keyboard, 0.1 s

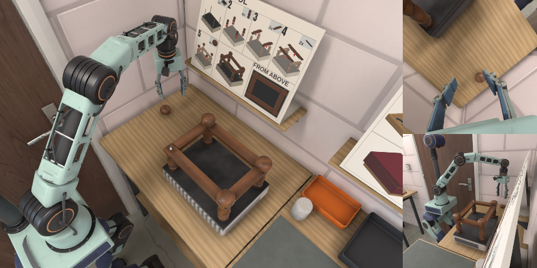R -120 752 802, 1 100 -2, -97 1 -25, 74. Base. Camera 924, 0 79 62, 100 1 0

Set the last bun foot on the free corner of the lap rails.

> a10 f12 w10 q7
